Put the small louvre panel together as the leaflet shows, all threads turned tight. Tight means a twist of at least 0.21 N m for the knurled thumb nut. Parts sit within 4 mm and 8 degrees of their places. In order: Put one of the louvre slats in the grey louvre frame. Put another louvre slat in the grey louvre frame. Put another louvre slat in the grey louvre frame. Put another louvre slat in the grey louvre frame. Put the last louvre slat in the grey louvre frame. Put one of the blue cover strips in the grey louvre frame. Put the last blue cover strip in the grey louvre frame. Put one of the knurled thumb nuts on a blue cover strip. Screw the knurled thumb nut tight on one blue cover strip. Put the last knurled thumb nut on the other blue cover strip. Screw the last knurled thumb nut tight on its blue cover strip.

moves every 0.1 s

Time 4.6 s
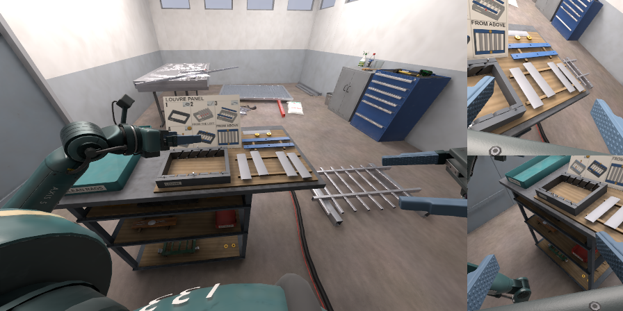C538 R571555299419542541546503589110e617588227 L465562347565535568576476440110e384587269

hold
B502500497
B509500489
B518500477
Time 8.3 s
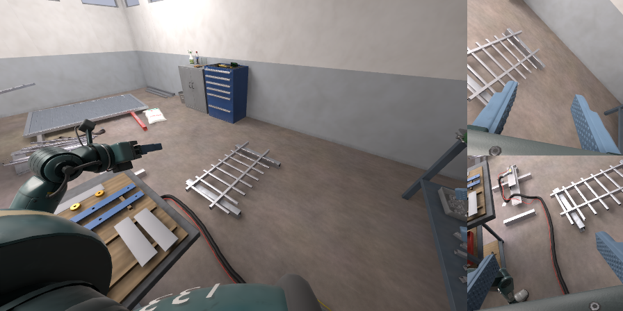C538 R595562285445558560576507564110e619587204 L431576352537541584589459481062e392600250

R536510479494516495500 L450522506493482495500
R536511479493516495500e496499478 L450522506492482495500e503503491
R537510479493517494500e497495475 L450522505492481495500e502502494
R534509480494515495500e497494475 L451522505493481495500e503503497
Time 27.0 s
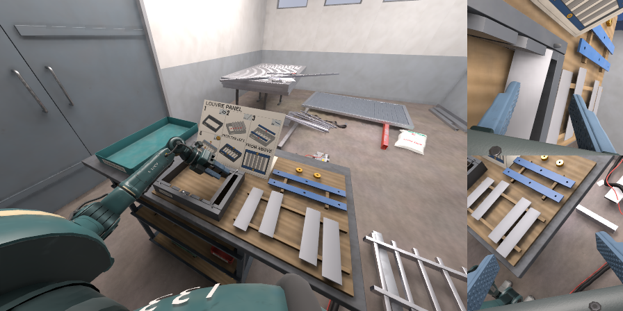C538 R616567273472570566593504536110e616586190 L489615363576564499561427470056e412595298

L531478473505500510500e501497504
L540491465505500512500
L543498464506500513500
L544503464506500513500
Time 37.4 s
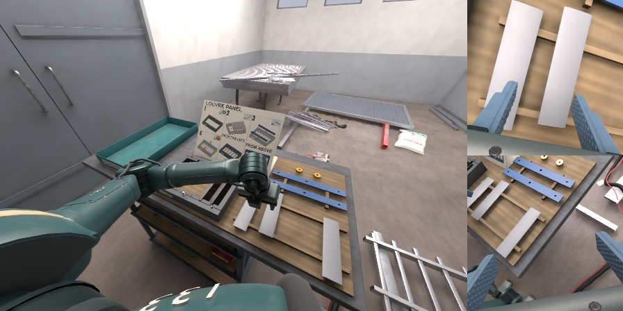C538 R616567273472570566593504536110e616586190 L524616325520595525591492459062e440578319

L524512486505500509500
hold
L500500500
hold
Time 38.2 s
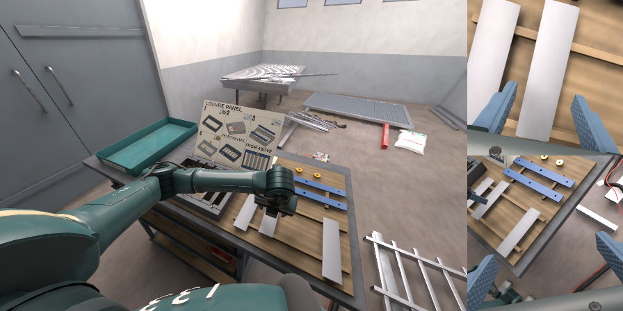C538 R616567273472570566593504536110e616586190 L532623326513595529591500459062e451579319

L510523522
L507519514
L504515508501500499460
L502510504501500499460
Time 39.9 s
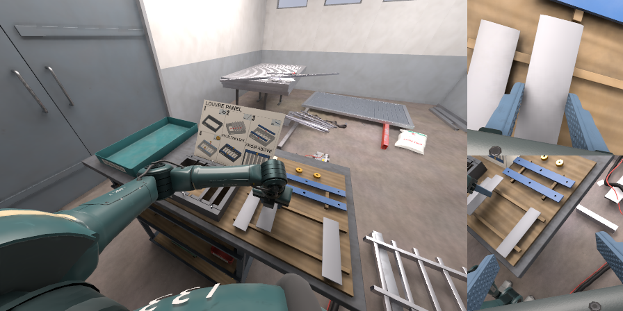C538 R616567273472570566593504536110e616586190 L531622334519594527591494458047e446578319

L456483512491502486500
L452489513490502484500
L452488513491502483500
L451488513491502484500
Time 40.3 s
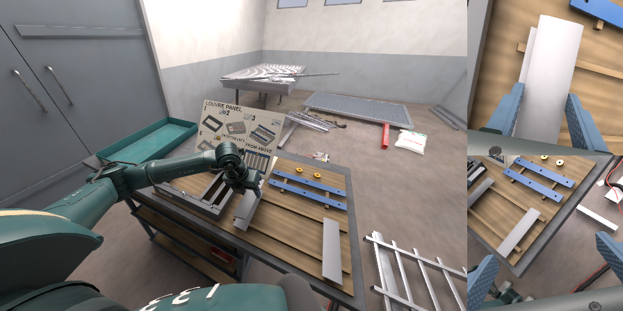C538 R616567273472570566593504536110e616586190 L512616339540591514585469458047e418577314

L451488512491503484500e441484474
L451488512491503484500
L451487513491502484500
L451487513491502484500
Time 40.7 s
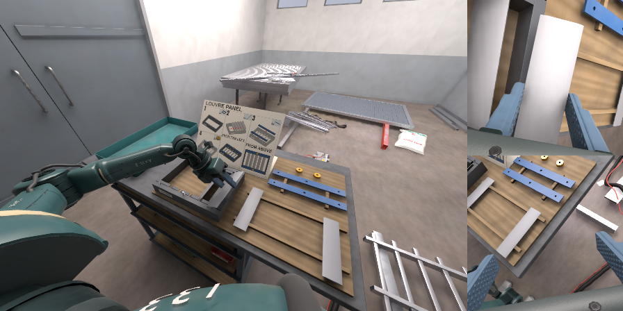C538 R616567273471570566593504536110e616586190 L491611344560580501574446460047e396570303

L451487513491502484500
L451487512491503484500
L454486511492503484500
L471490507495502489500
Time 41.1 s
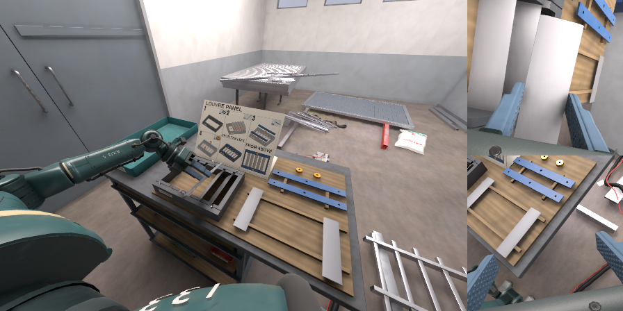C538 R616567273472570566593504536110e616586190 L471606349576564490558426467047e386566294

hold
L501499500
hold
L501502501
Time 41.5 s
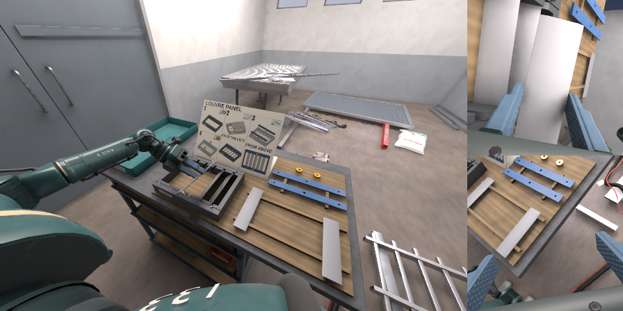C538 R616567273472570566593504536110e616586190 L468604350578561489555423467047e385566293

L506511510501499499500
L511519520503498499500
L514524525504497498500
L513524525505497498500
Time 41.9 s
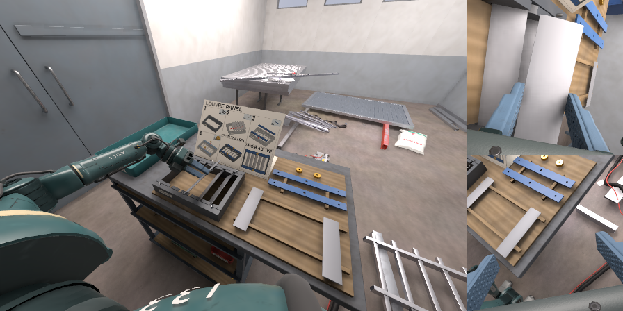C538 R616567273472570566593504536110e616586190 L472611357580560492554423466047e390571297

L507523521504498499500
L500520516
L496514508501499500500
L496507501
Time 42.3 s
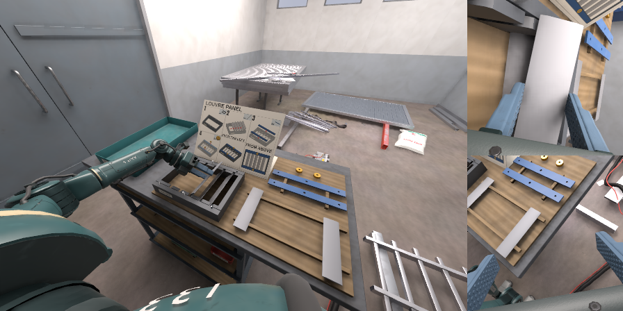C538 R616567273472570566593504536110e616586190 L473619363580559496554424464047e395576299

L496503497
L496502496500499500500
L495505498497497501500
L494509500495495502500
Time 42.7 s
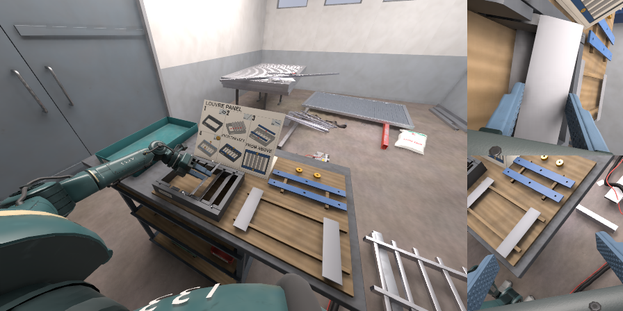C538 R616567273472570566593504536110e616586190 L471620363580560497555424466047e394576298

L492512502495496502500
L491514504
L491514505499500501500
L492513504
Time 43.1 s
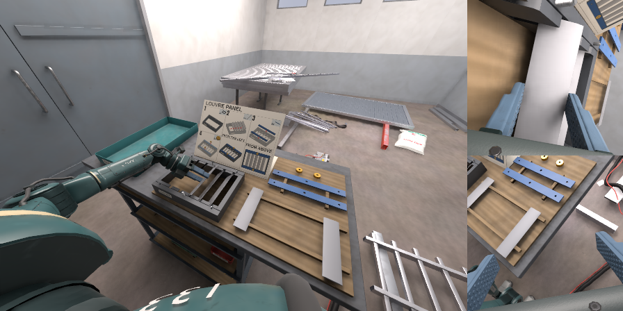C538 R616567273472570566593504536110e616586190 L468625365579561497558424471047e395577299

L494510503499500501500
L497506501499500501510
L499503500499500501504
hold
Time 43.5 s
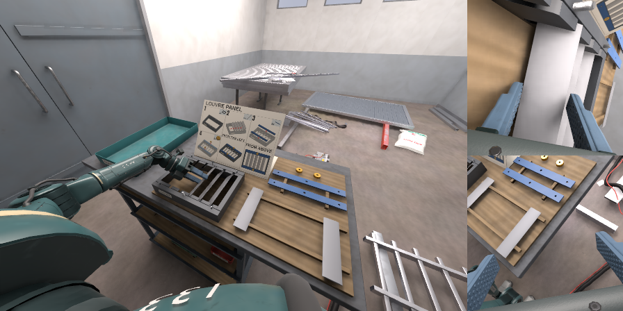C538 R616567273472570566593504536110e616586190 L466627365579561497558424472055e396578299

hold
hold
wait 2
L494495501
L488488501501500500506
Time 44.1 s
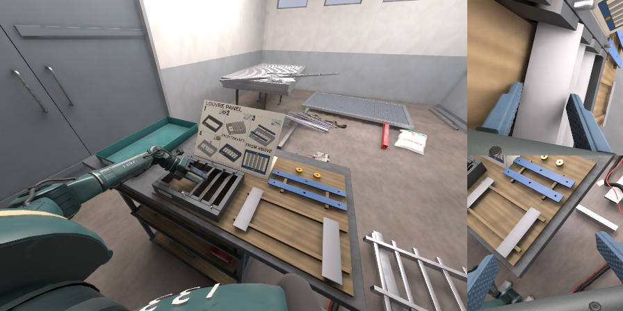C538 R616567273472570566593504536110e616586190 L465627365579562497559424472051e396577299

L491473499501499501500
L502462494501498503500
L519464485501495509500
L532475476502492514500
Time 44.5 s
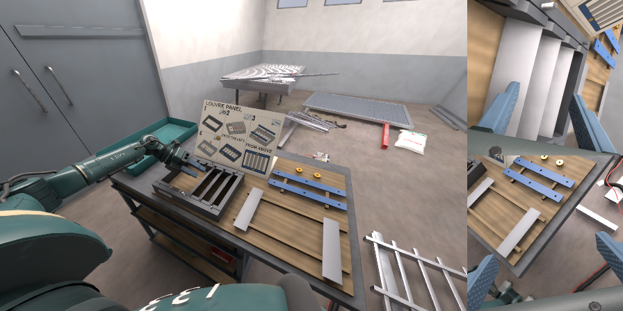C538 R616567273472570566593504536110e616586190 L466615363575567501564428473057e390570297

L539482470502490516500
L541484469503490516500
L541487468502490516500
L540492469502490517500
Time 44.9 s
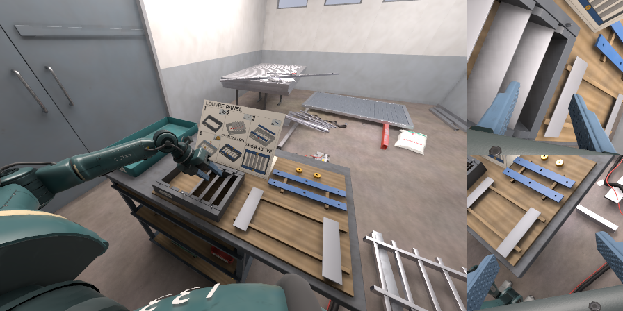C538 R616567273472570566593504536110e616586190 L483608350557582513582446481057e390565300

L539497470503489517500
L540501470503489517500
L539507469503489516500
L539512469503489516500
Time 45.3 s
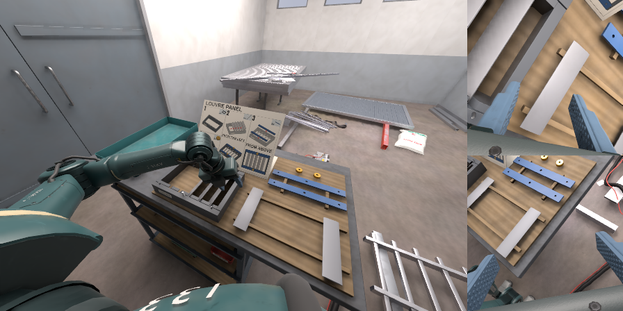C538 R616567273472570566593504536110e616586190 L499608337533592523594468492057e408571312

L538516468503489517500
L539518468503489517500
L539520468503489517500e578505513
L536518469503490515500e574491510
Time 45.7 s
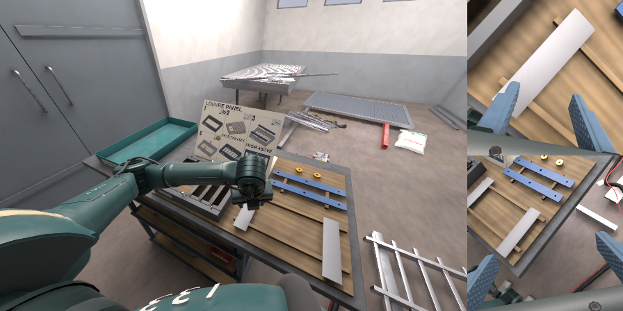C538 R616567273472570566593504536110e616586190 L515616324506595530599492507057e439576320

L522511480502494510500e547490505
L508504492e518496501
hold
hold
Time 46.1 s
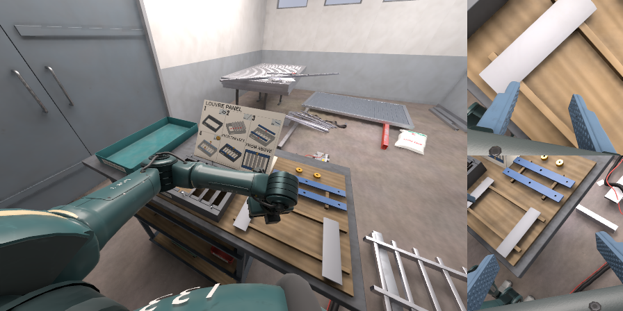C538 R616567273472570566593504536110e616586190 L521618319495595532599501512057e451573322

hold
hold
hold
L501501501
hold
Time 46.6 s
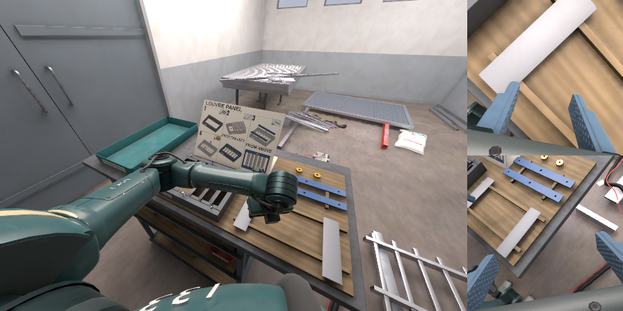C538 R616567273472570566593504536110e616586190 L521618319496595532599500512057e451573322

hold
hold
B500500497
B500500487
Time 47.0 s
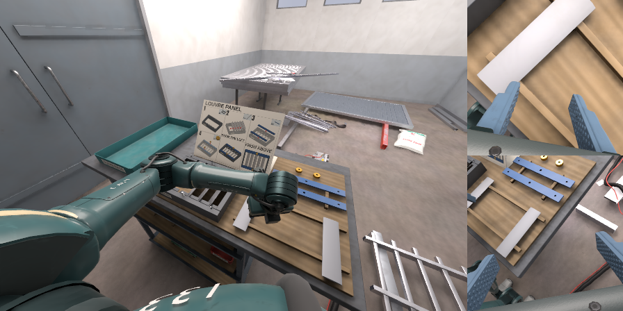C538 R616567273472570566593504536110e616586190 L521619319496595532599500512057e451573321

B500500473
B500500459
B500500446
B500500436
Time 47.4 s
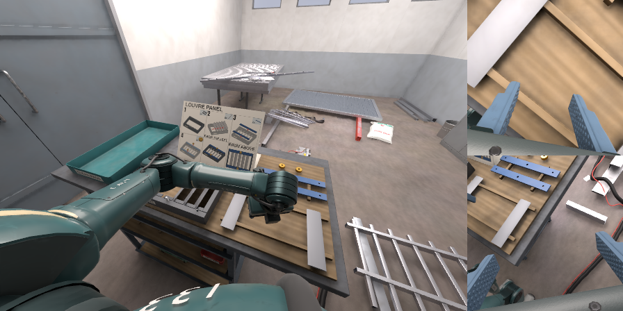C538 R616567273472570566593504536110e617586193 L521619319496595532599500512057e449573320

B500500429
B500500424
B500500422
B500500423
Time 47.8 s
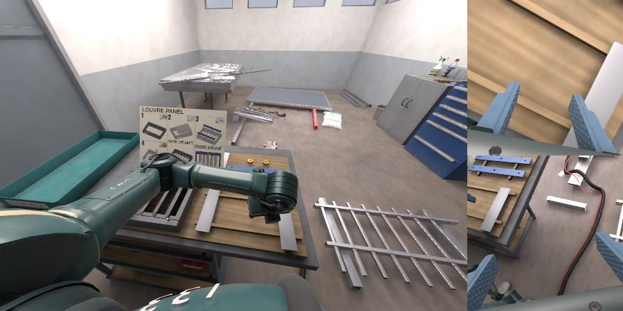C538 R616567273472570566593504536110e617586193 L521619319496595532599500512057e448573320

B500500429
B500500436
B500500446
B500500457
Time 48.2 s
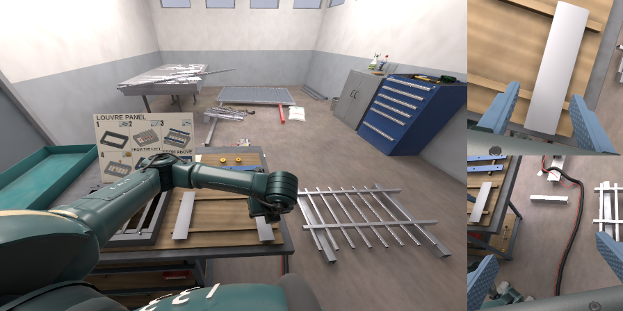C538 R616567273472570566593504536110e616586192 L521619319496595532599500512057e450573321

B500500470
B500500485
hold
hold
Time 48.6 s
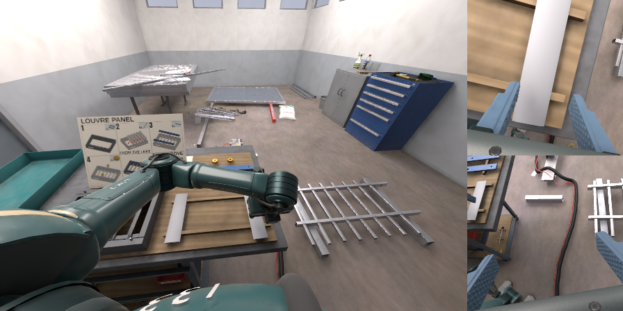C538 R616567273472570566593504536110e616586190 L521619319496595532599500512057e451573322

hold
hold
L496510513500500500505e492492504
L491520525e485491504
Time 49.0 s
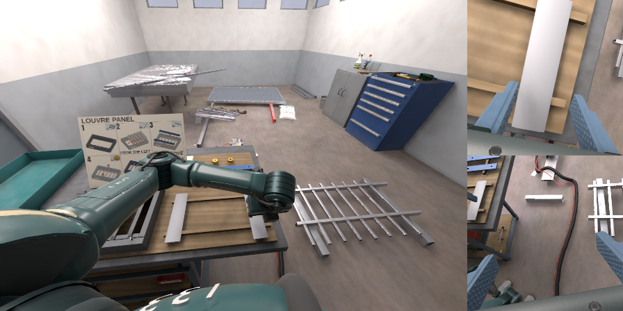C538 R616567273472570566593504536110e616585190 L520621323496595532599501512062e450572322

L489524530e484496502
L492523524
L496520516
L498516509501500500460
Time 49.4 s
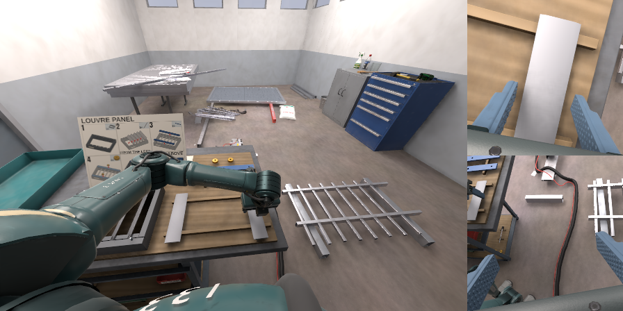C538 R616567273472570566593504536110e616585190 L517630331496595532599500512062e445572322

L499510504501500500460
L500505501500500500460
L500501500500500500460
L500501500500500500490
L500501500500500500490
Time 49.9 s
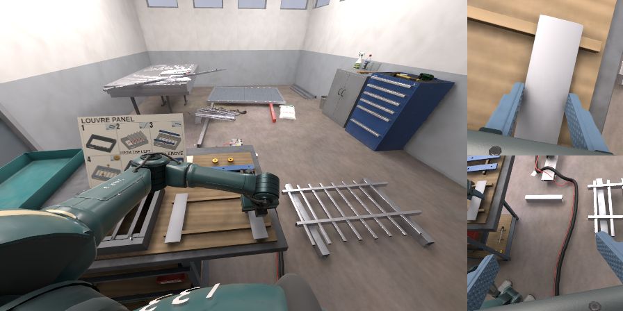C538 R616567273472570566593504536110e616585190 L517632332496594533599500512047e445573322

L500501500500500500490
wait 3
L500493499
L499483500499500499500
L495472502499502496500
L488468505498505492500
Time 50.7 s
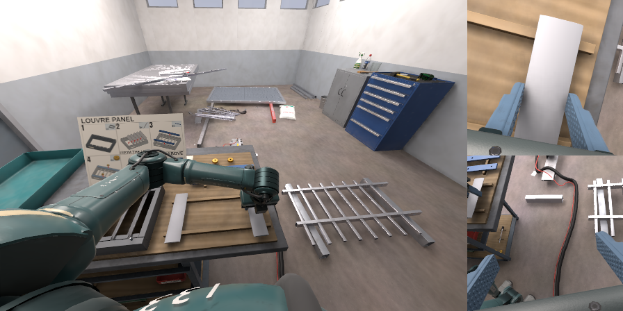C538 R616567273472570566593504536110e616586190 L516626332498595532599498511047e442571323

L482474507497509488500
L478484509497511485500
L476490509497511485500
L475491508496511485500
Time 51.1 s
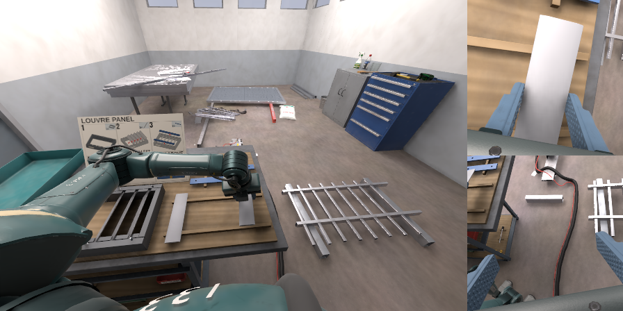C538 R616567273472570566593504536110e616586190 L508618335521594527598479497047e421567320

L476490508496511484500
L475490508496512484500
L476489508496512484500
L476489508496511485500
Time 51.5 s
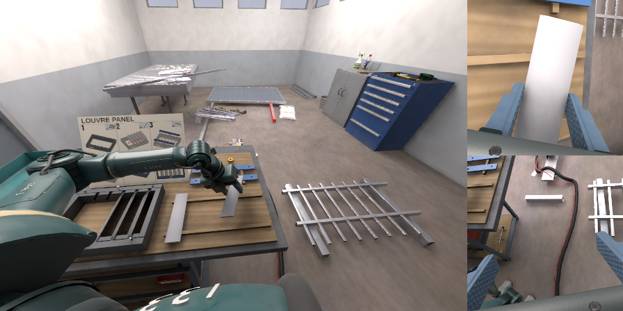C538 R616567273472570566593504536110e616586190 L497613338545588515589457484047e401564310

L476488508496511485500
L475488508496512484500
L474488508496512484500
L474488507497511484500
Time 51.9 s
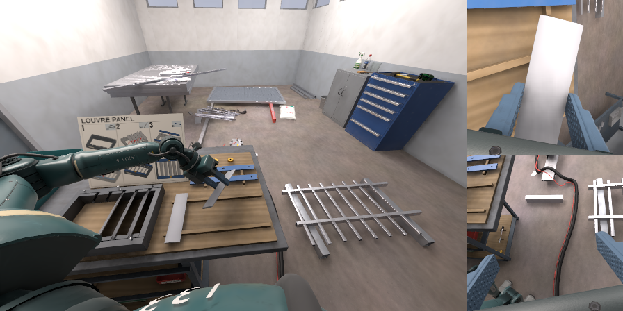C538 R616567273472570566593504536110e616586190 L487609342565576502574438474047e389560300

L475488507497511484500
L477488506497511485500
L485491504498508490500
hold
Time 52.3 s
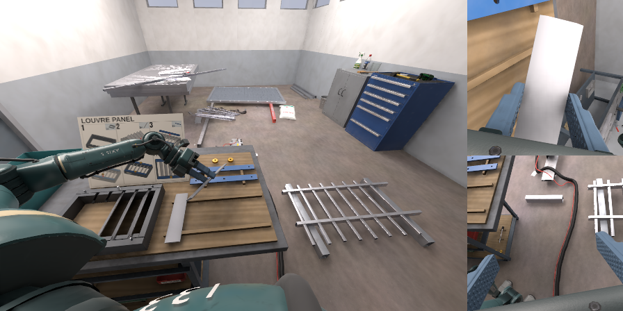C538 R616567273472570566593504536110e616586190 L478604345578562490556424468047e385560295

hold
hold
B500500501
B500502507
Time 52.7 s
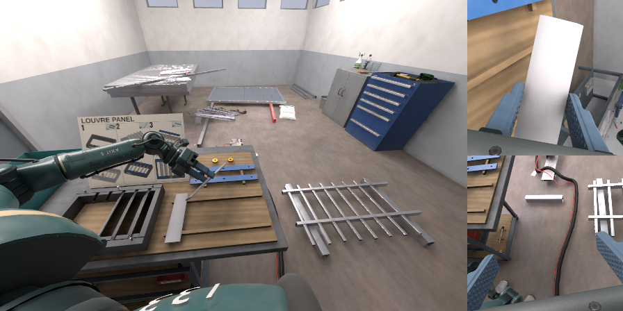C538 R616567273472570566593504536110e616586190 L478604344578562489556424467047e385560295

B499505520
B498509534
B497513548
B497516559
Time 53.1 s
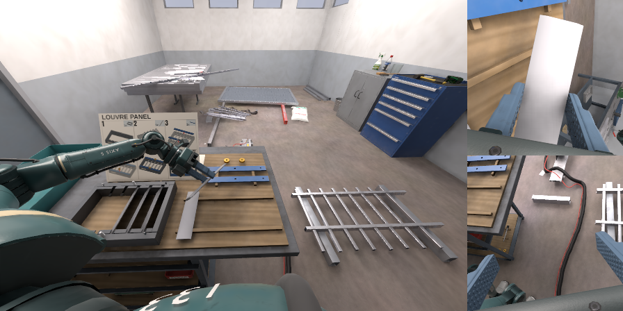C538 R616567273471570566593504536110e616586190 L478604344578562489556424467047e385560295

B497519569
B496520574
B495520577
B495520577
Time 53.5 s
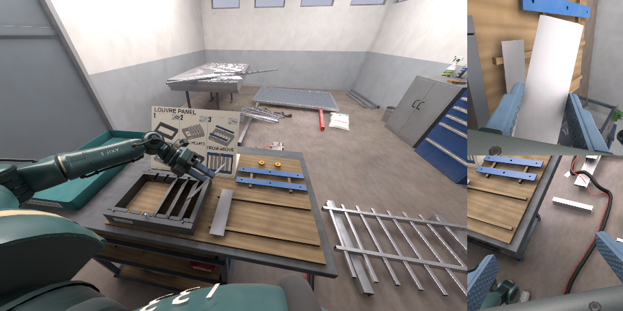C538 R616567273472570565593504536110e616585190 L478604344578562489556424467047e385560295

B496520575
B496519570
B497516561
B497513550
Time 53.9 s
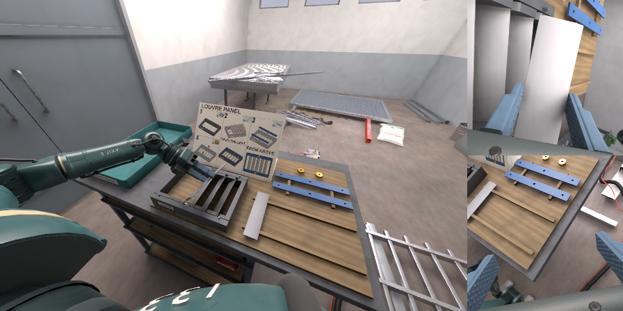C538 R616567273472570565593504536110e616585190 L478604344578561489556424467047e385560295

B498510538
B499506524
hold
hold
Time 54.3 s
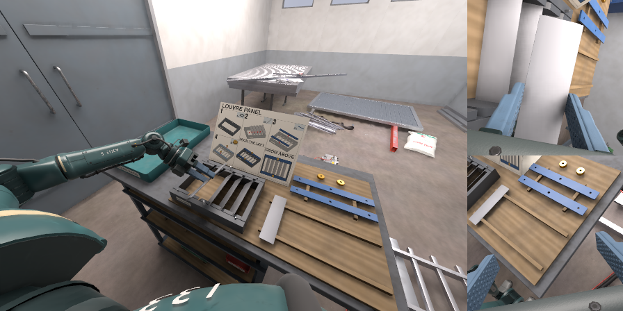C538 R616567273472570566593504536110e616585190 L478604344578561489556424467047e385560295

hold
hold
hold
hold
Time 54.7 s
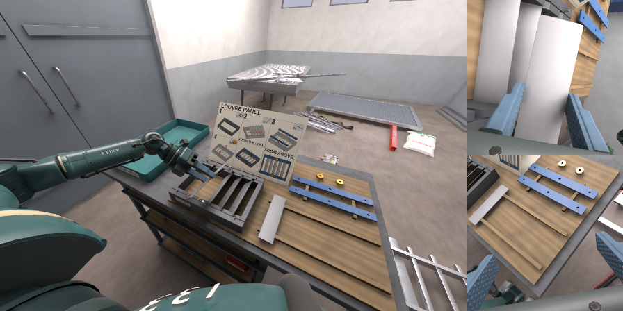C538 R616567273472570566593504536110e616585190 L478604344578562489556424467047e385560295

hold
L506510511502499499500
L511520521504499498500
L515526526504499498500
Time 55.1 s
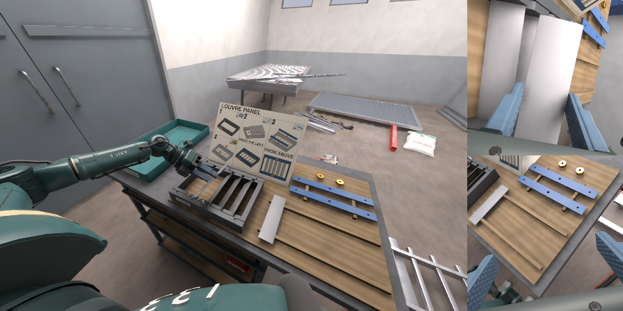C538 R616567273472570566593504536110e616585190 L481609350579561492554424465047e388563298

L513525526504498498500
L507523521503498498500
L500520516502498499500
L496514509
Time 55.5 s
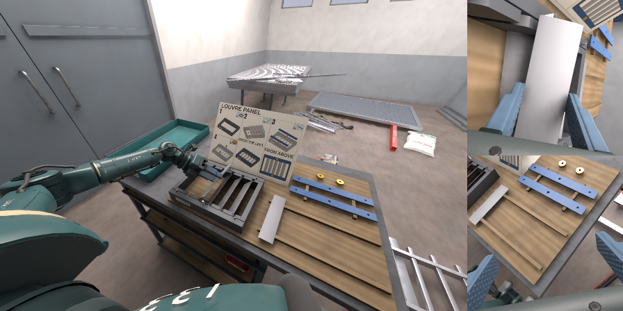C538 R616567273472570566593504536110e616586190 L483618358581559496554424464047e394570302

L496507502501500500500
L496503497
L496502496500499500500
L495504498497496501500
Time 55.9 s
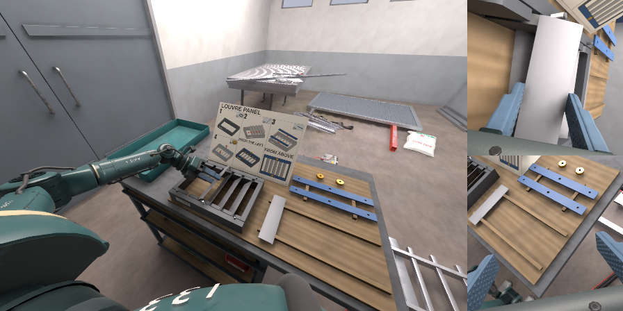C538 R616567273472570566593504536110e616586190 L481620358581559497554424464047e394570301

L494508501495495502500
L492511502495497503500
L491512503
L491513504
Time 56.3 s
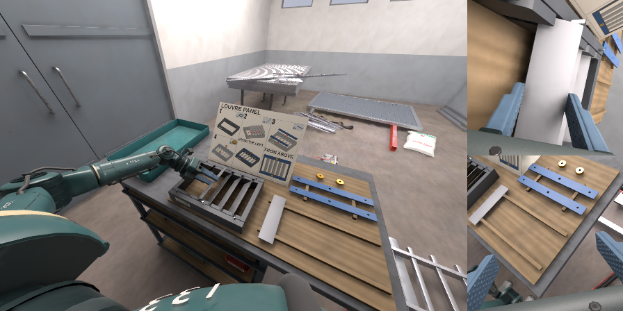C538 R616567273472570566593504536110e616585190 L478624359579561497558424470047e394570301

L492512504499500500500
L494509503
L497505501500500500510
L499502500500500500504
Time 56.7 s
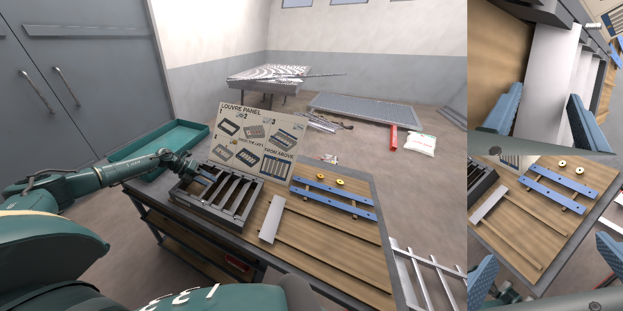C538 R616567273472570566593504536110e616586190 L476627360579561497558424470054e395572301

hold
hold
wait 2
L493495501
L487487501500500500511
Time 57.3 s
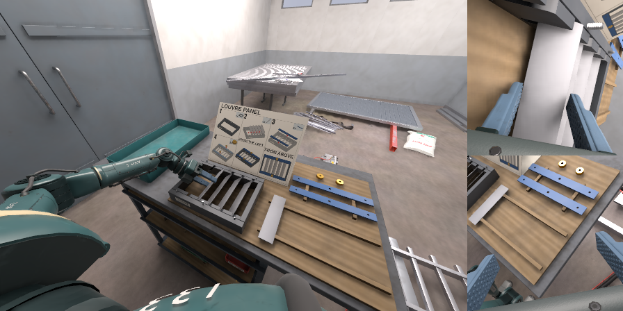C538 R616567273472570566593504536110e616585190 L475626360579561497558424471051e394572301

L490474499501500501500
L501463494501500502500
L517466485503500507500
L530474477506501512500
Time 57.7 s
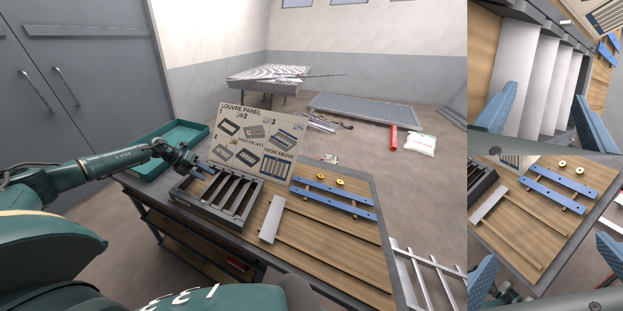C538 R616567273472570566593504536110e616586190 L475614358576565499562428469062e390565299

L537481472507501514500
L538484471507500514500
L540487470507500515500
L540491470507500515500
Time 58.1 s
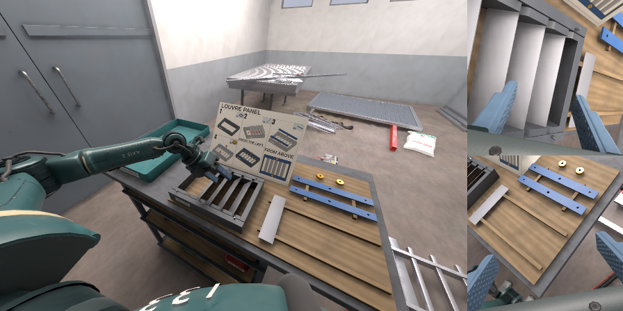C538 R616567273472570566593504536110e616585190 L491607346561579505575446462062e393561305

L540496469508499516500
L540502469508499516500
L540508470508499515500e551504530
L539513470507500515500
